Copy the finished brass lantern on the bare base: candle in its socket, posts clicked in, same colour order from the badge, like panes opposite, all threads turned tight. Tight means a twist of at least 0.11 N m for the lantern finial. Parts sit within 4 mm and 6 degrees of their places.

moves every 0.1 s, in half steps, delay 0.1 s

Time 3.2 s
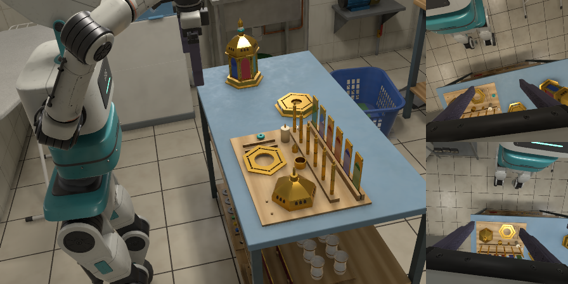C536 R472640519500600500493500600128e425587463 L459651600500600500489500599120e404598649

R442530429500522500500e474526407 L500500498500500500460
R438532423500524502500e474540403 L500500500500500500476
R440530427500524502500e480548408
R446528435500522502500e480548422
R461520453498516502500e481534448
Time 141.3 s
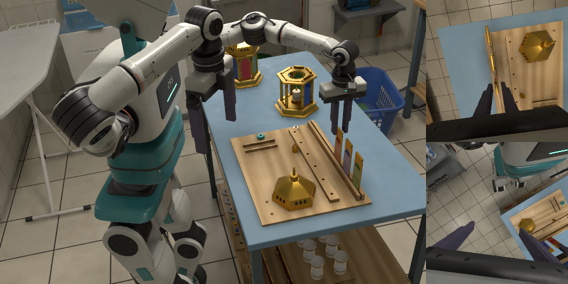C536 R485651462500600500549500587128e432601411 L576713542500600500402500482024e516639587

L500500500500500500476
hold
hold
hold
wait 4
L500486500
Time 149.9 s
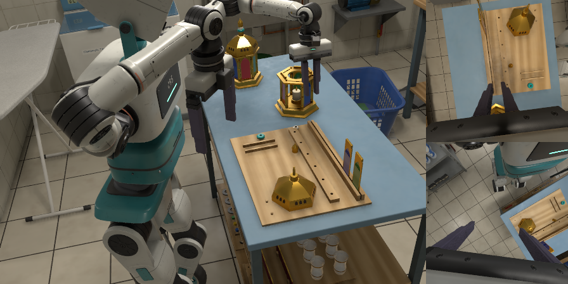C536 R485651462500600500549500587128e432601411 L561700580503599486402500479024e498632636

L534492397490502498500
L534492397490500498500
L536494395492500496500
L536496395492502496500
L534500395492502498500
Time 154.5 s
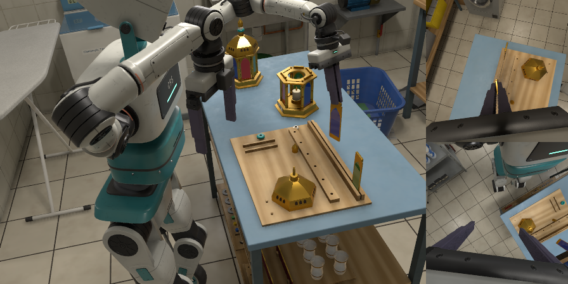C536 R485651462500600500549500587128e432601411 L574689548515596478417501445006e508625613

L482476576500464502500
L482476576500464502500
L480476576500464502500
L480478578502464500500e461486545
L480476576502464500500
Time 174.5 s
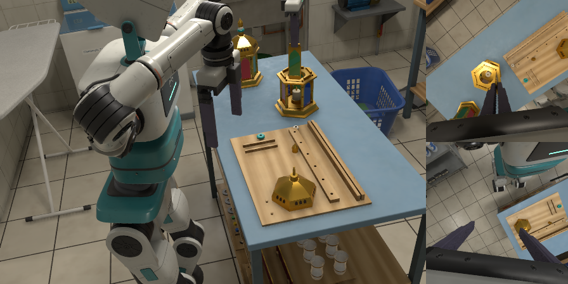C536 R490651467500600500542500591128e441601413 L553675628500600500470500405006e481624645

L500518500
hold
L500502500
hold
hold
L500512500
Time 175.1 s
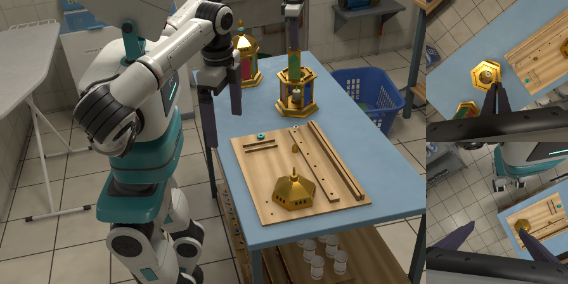C536 R490651467500600500542500591128e441601413 L552679628500600501471501404006e481625646

L500526500
L500548502
L500566502
L500578502
L500578500
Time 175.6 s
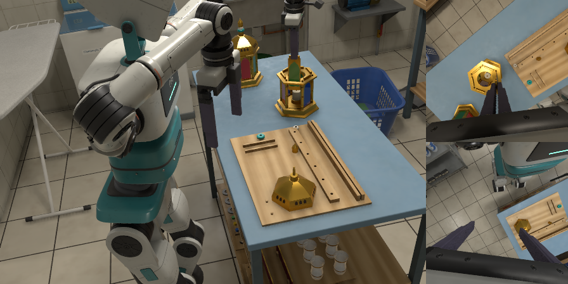C536 R490651467500600500542500591128e441601413 L552689628500600501471501404006e481629648

L500572500e500518506
L500560500
L500544500
L500532500
L500520500
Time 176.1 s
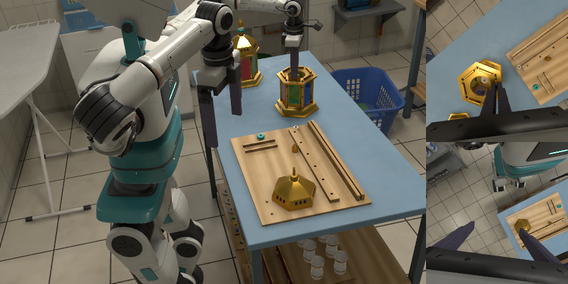C536 R490651467500600500542500591128e441601413 L552707628500600501471501404006e481634650

L498514500
L500508500
hold
hold
L500502500500500500518
hold
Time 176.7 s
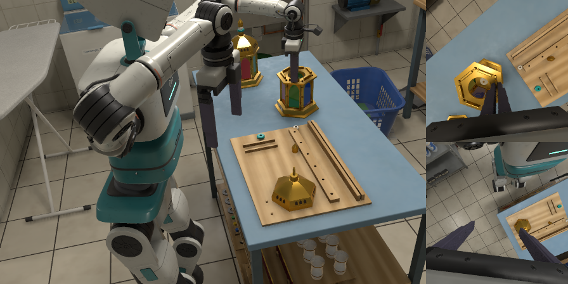C536 R490651467500600500542500591128e441601413 L552711628500600501471501404006e481635650

hold
hold
hold
hold
L500488500
L500474496500500500518
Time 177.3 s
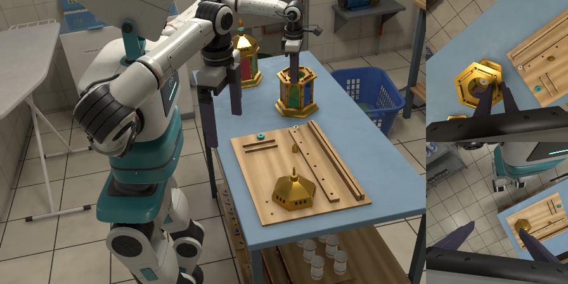C536 R490651467500600500542500591128e441601413 L552711628500600501471501404024e481635650

L497462476500508500500
L493458450500516500500
L490468422500522500500
L488484404500526500500e523480475
L488498398500526500500e527482471
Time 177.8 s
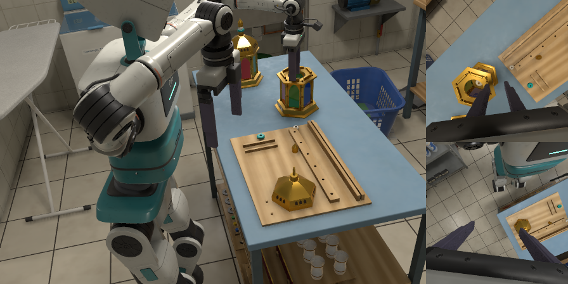C536 R490651467500600500542500591128e441601413 L551702617500600501461501408042e482632648

L488502398498526500500e531486467
L488506398498526502500e533488463
L488508398498526502500e535492459
L486508396500526500500e537492453
L486508396500526500500e537492449
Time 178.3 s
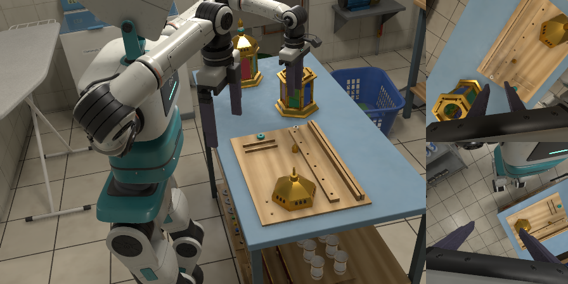C536 R490651467500600500542500591128e441601413 L547703589500600501438501421042e491628638

L486508398498526500500e537492445
L488510400498526500500
L488508398498526500500
L488508398498524500500
L488508398498526500500
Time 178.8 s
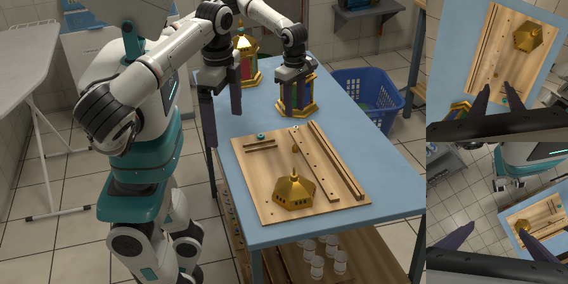C536 R490651467500600500542500591128e441601413 L543705560500600501421501439042e501626621

L488510398500526500500
L488508396500526500500e522502417
L486510398498526500500e518504416
L488510398498526500500
L488512400498526500500
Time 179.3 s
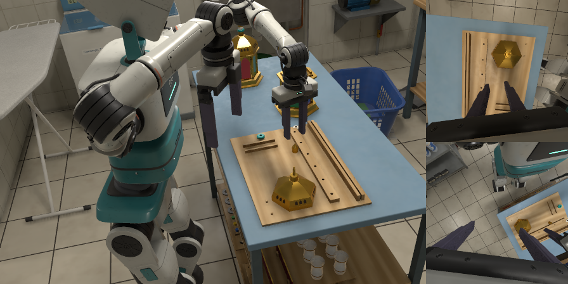C536 R490651467500600500542500591128e441601413 L539707535500600501409500459042e508627599

L488514408498524500500
L490516420498520498500
L493518448498514498500
L497518476
L500512494500502500500
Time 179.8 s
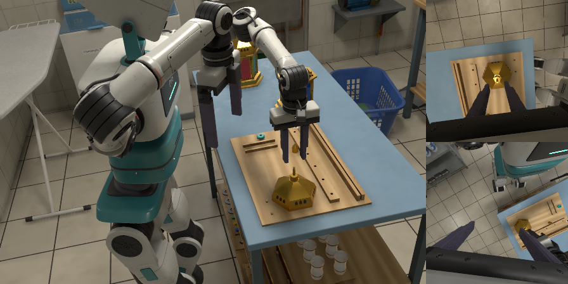C536 R490651467500600500542500591128e441601413 L536712509500600500402500480042e510632578

hold
hold
hold
hold
L502508500
L500520502
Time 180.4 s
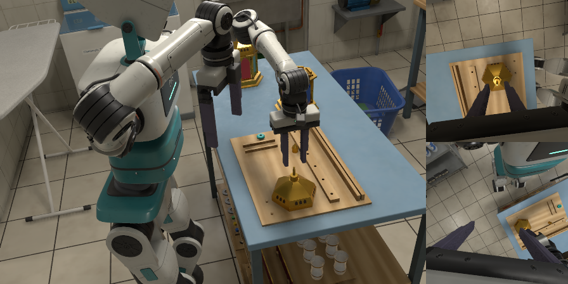C536 R490651467500600500542500591128e441601413 L536713508500600500402500481042e510633577

L498536502498500500500
L500546502
L500550500
L500548500
L500536500
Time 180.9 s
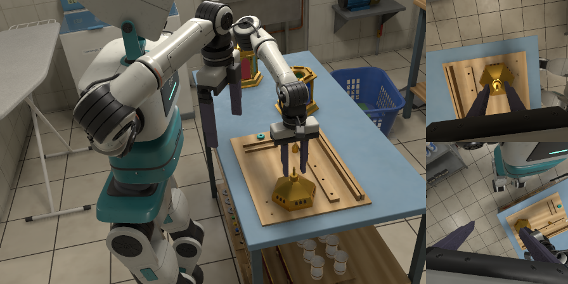C536 R490651467500600500542500591128e441601413 L536725508500600500402500481042e511639577

L500522500
hold
L500502500
L500500500500500500460
L500500500500500500460
L500500500500500500460
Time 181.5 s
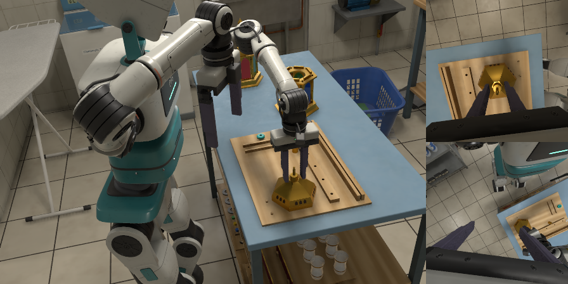C536 R490651467500600500542500591128e441601413 L536729508500600500402500481042e511642577

L500500500500500500460
hold
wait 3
L500488502
L502474510
L507460538500504500500
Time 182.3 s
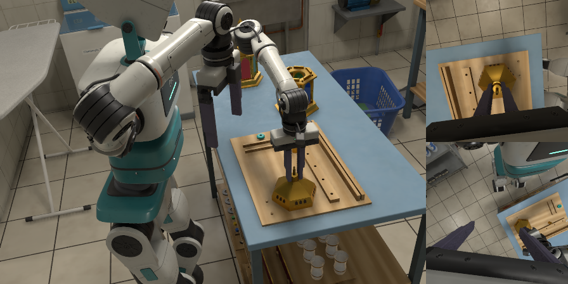C536 R490651467500600500542500591128e441601413 L536728509500600500402500481023e511641577

L510452568500508500500e500462564
L512452588500510500500
L514454598500510500500
L514456600500510500500
L514456600502510500500
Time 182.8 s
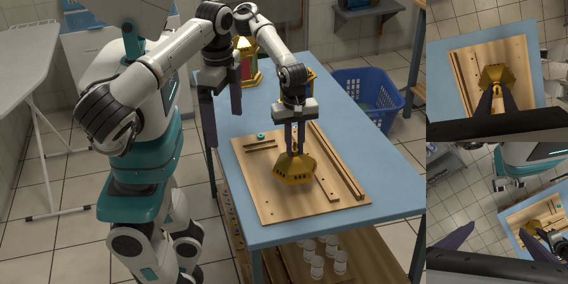C536 R490651467500600500542500591128e441601413 L539716528500600499401500488023e510633596

L514458600502512502500
L514458602500512502500
L514458602500510500500e466484577
L514458602502510500500e464484569
L514458600502510500500e463492563
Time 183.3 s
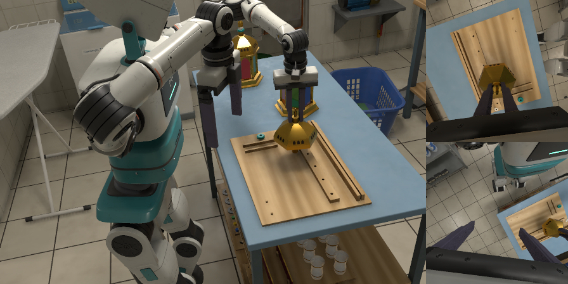C536 R490651467500600500542500591128e441601413 L543705556500600499400500499023e503629620

L514460600500510500500e461496561
L516460602500510500500e461498555
L516458602502510500500e463498547
L514458600502510500500e465502543
L514458600500510500500e467500537
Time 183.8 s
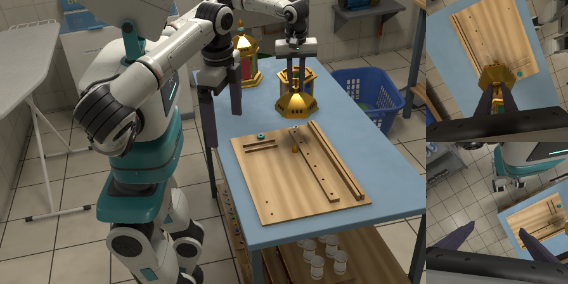C536 R490651467500600500542500591128e441601413 L547694584500600499400500509023e492628636

L514458602500510500500e471498531
L514458602502510500500e475498525
L516462602502510498500e480498518
L516466602502510498500e484500514
L516474604500510500500e488502510
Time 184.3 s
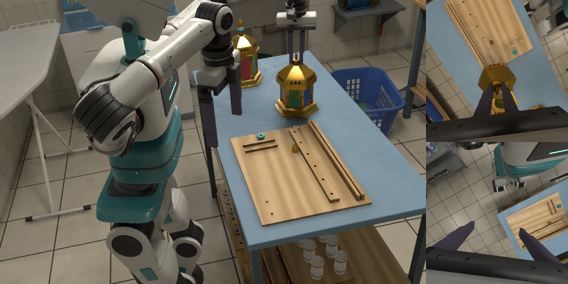C536 R490651467500600500542500591128e441601413 L552683613500600499402500519023e484628644

L514484604500510500500e492502508
L512512590502510500500
L512536570502510500500
L507542540
L502532514502502498500
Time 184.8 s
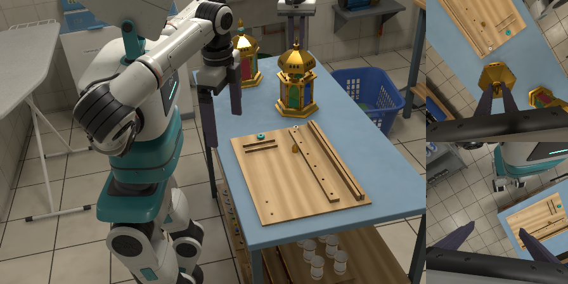C536 R490651467500600500542500591128e441601413 L556683638499600499404500529023e483630647

L500516500502502498500
hold
hold
hold
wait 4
L500502498
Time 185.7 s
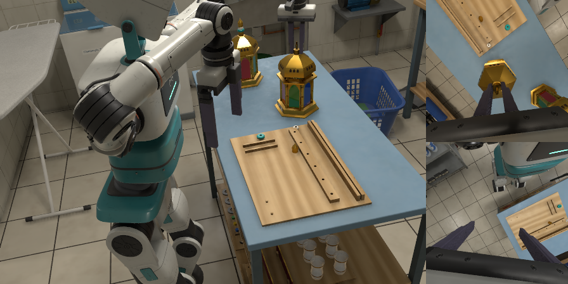C536 R490651467500600500542500591128e441601413 L556688640500600499405500530023e482632648

L500508498
L498514500
L498516500
L498516500
L500514498
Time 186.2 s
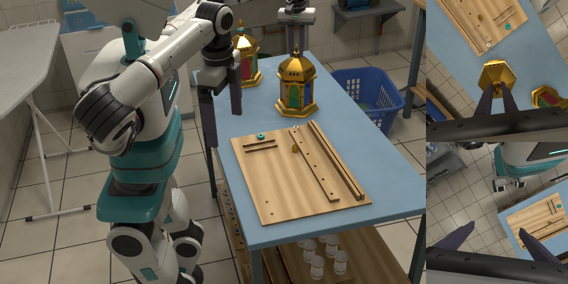C536 R490651467500600500542500591128e441601413 L556691640500600499404500530023e482633649

L500508498
hold
hold
L500502502500500500519
hold
hold
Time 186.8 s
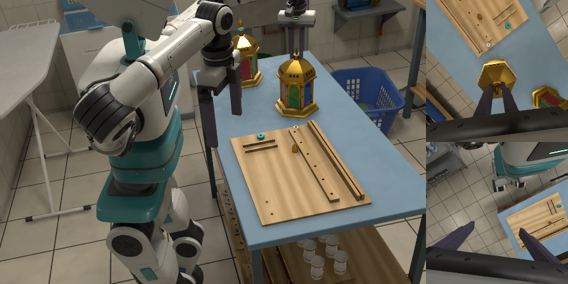C536 R490651467500600500542500591128e441601413 L556693640500600500405500530023e482634649

hold
hold
hold
hold
hold
L500486500
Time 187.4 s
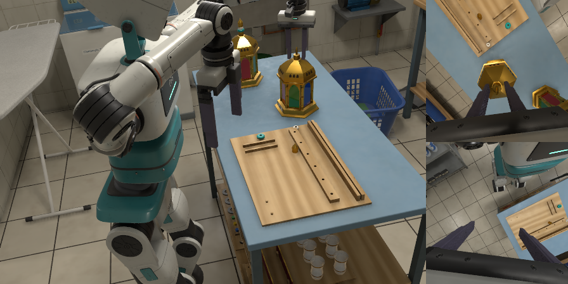C536 R490651467500600500542500591128e441601413 L556693640500600500405500530042e482634649

L500470500500500500503
L500444498
L496430494
L479450472500496500500
L461486449500494500500e474492517
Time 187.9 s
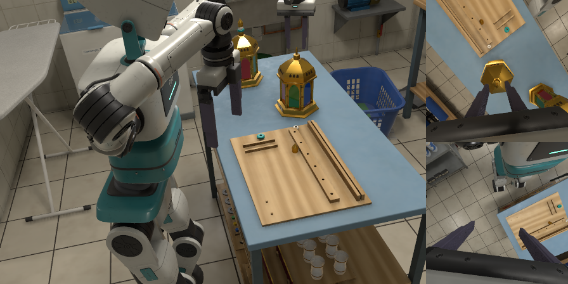C536 R490651467500600500542500591128e441601413 L555681639500600499404500529045e482631648

L451524437500492500500
L448552433500492502500
L448564433498492502500
L448568433498492500500
L448566435498494500500
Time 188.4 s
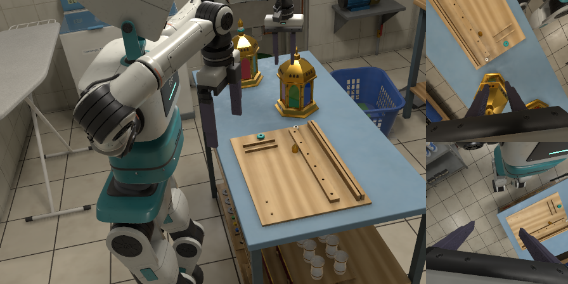C536 R490651467500600500542500591128e441601413 L541691621500600500403500522045e475633654

L448566435498494502500
L448566433498492502500
L448564433498492500500e502508500
L450564433500492500500e510504496
L450566435500494502500e518506492
